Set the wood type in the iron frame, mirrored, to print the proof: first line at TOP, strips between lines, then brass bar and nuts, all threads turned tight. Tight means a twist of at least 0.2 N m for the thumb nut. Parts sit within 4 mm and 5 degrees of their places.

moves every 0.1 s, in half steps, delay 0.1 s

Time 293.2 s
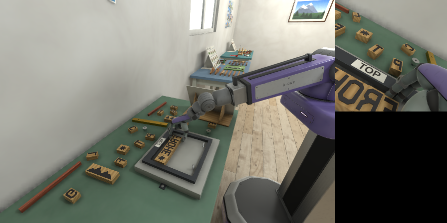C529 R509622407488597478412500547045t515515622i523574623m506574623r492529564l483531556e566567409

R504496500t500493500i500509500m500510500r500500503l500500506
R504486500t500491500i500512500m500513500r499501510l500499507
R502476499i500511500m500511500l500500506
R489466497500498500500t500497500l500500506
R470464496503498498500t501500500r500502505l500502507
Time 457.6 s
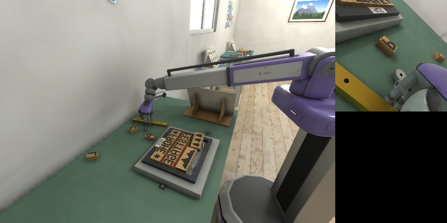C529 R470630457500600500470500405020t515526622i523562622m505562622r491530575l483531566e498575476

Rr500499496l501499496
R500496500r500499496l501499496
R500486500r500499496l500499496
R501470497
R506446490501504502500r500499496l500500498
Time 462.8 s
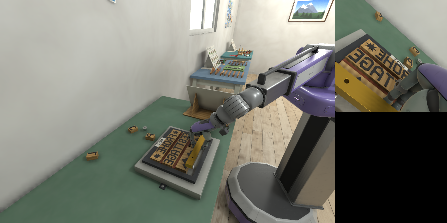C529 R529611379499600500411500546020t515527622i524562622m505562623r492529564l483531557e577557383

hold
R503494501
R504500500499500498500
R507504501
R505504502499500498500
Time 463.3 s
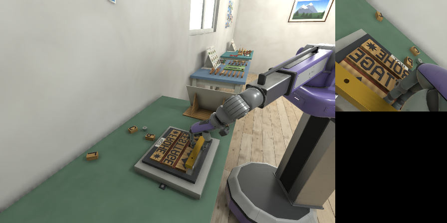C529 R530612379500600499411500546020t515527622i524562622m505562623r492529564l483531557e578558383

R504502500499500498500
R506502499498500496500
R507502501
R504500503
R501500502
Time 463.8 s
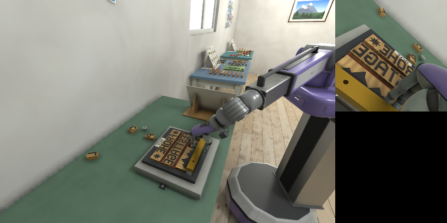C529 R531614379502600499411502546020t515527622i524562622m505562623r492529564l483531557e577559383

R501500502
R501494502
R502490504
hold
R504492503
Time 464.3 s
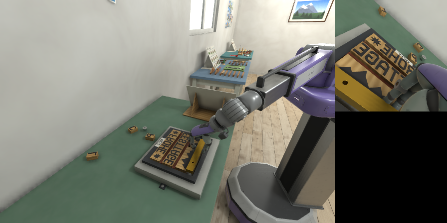C529 R530615379502600499411502546020t515527622i524562622m505562623r492529564l483531557e577559383

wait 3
R504490503498500501500
R505488504495500503500
R505488504494500505500
R505488504494500505500
hold
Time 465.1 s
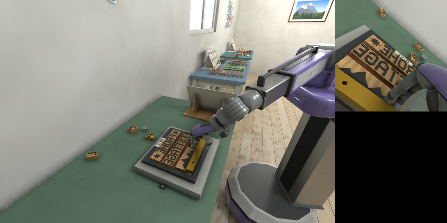C529 R531615378500600496411502546020t516527622i524562623m505562623r492529564l483531557e579559385

hold
hold
R502492504498500501500
R504492503496500502500
R505492504495500503500
R504492503495500503500
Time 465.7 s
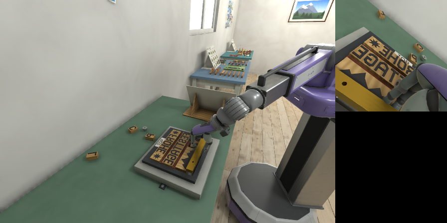C529 R531614379499600494411502546020t515527622i524562623m505562623r492529564l483531557e579559385

R504494503495500503500
R503494501494498506500
hold
R502496504
R501500502
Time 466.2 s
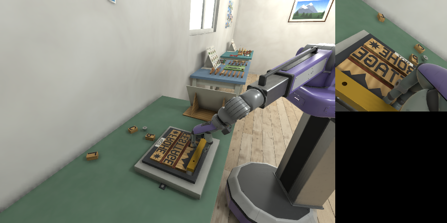C529 R531614379496599489411501545020t515527622i524562622m505562623r492529564l483531557e581560388

R501500502
R503500501
R502504504
R502504504
hold
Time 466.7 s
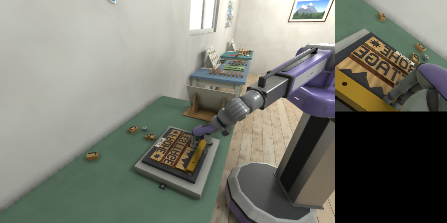C529 R531616378495599489411501545020t516526622i524562622m505561622r492529564l483531557e581561387

R501492502
hold
R502494504
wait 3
R504492503498500501500
R502488504496500502500
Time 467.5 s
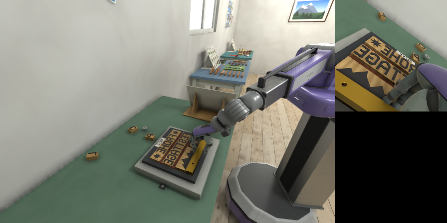C529 R531617378495599489411501545020t516526622i524562622m505561622r492529564l483531557e581562388

R503484505493498504500
R503482505491496505500
R502482504491498505500
R501484502
hold
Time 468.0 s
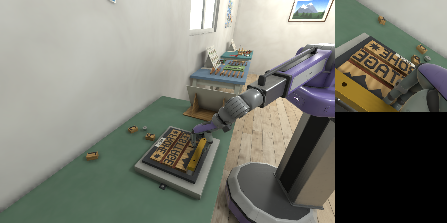C529 R531614379493598484410501544020t515527622i524562622m505562623r492529564l483531557e583560391

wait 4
R503494501
hold
Ri497484495
hold
hold
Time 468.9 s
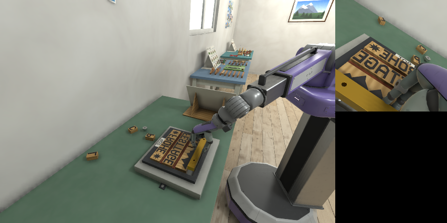C529 R531614379493598484410501544020t514527622i523562622m505562623r492529564l483531557e583560390

hold
R501492502502500499500
R501492502505502497500
R501492502505502497500
R501494502505502497500
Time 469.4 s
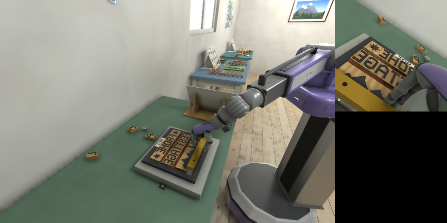C529 R531614379494599486411501545020t514527622i522562623m505562623r492529564l483531557e582560389

R501494502505502497500
R501494502504502498500
R501496502
R503498501
R503500501
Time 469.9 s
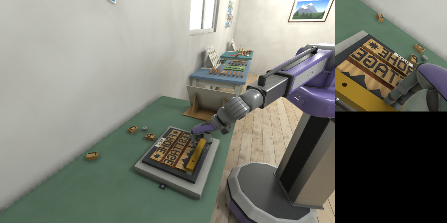C529 R531615379495599489411501546020t514527622i522562623m505562623r492529564l483531557e581560388

R504500503
R502502504
R501502502
hold
hold
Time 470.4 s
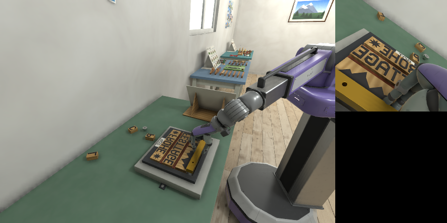C529 R531617379495599489411501546020t514526622i522562622m505562623r492529564l483531557e581562388

R504498503t503523492i499489497m500488495
Rt501508498i500496499m500496498r500500499
R501498502t500499500i500501500m500501500r500500499
R500500500r499500500
R501500502i500502500m500502500r500500501l500500501
R504498503t500497500i500505500m500506500r500500503l500500502
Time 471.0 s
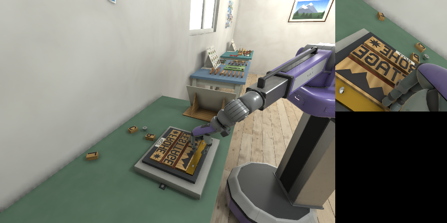C529 R531617379495599489411500546021t515526622i522563622m505562622r492529565l483531557e581562387

R502496504t500496500i500506500m500509501
R501492502t500494500i501509501m501513501r499501505l500500507
R500480500i501509501r499501506l500500505
R501468502i501506500m501505500r499501506l500501509
R501466502r500502505l500501505
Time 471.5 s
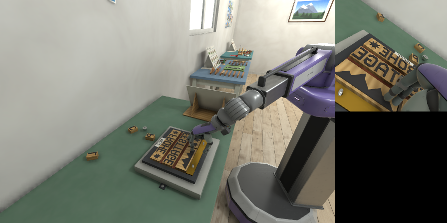C529 R531613379495599489411501546040t514520622i523574623m506575623r491530572l482531564e581559388

R501474502r500501503l500502504
R503484501t501500500i500501500r500501503l500501502
Rl500501502
Rr500500502
Rl500500503
hold
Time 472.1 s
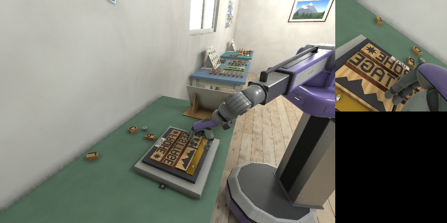C529 R531610379495599489411501546041t515520622i523575623m506575623r491531578l482533569e581556388

R501498506502500499500t500497500i500504500m500504500l500500501
R502498517504500498500t500493500i500507500m500507500l500500501
R505500536509500495500
R507502557514500493500t500496500
R509504572519500492500
R512504582522500491500
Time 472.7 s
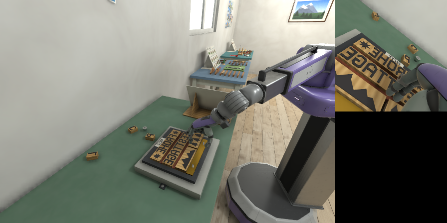C529 R532611388499600497411501546054t515513622i523582623m506582623r491531578l482532570e581556393

R511504580521500489500
R510504570519500490500
R506502551515502494500
R505502531510500497500
R503500519
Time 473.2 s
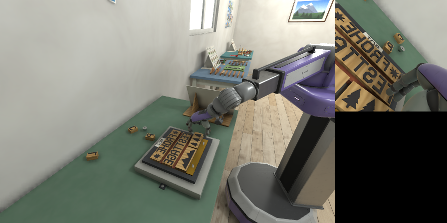C529 R534612404506599512411500546054t515513622i523582623m506582623r491531578l482532570e580557400

R503498510502500499500
R502498504
hold
hold
R501508502t500501500i500498500m500498500
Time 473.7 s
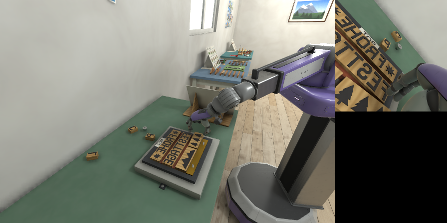C529 R534612406507599514411500546054t515513622i523582623m506582623r491531578l482532570e580557401

R503518501501500502500t500505500i500497500r500500499
R503522501502500504500t500501500i500499500m500499500
R503518501502500504500
R501514502
R501510502501500502500
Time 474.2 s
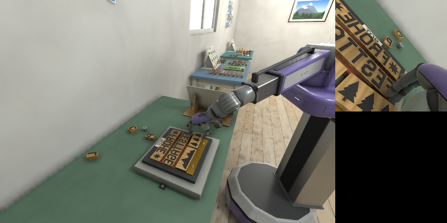C529 R535616406505599515411498546051t515514622i523580623m506581623r491531578l482532570e581561400

hold
R501502502
hold
Ri501500500
Rt500501500
Rt500499500i500496500m500496500
Ri500495500m500495500
Rm500495500
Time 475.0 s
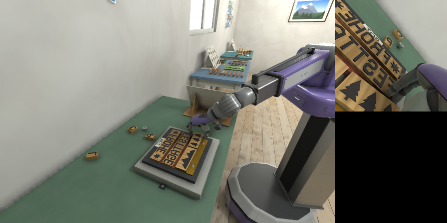C529 R535617406504599515411496546052t515514622i524580623m506580623r491531578l482532570e581563400

Ri500495500m500495500
Ri500495500m500495500
Rm500495500
Ri501500500m500495500
Rm500495500
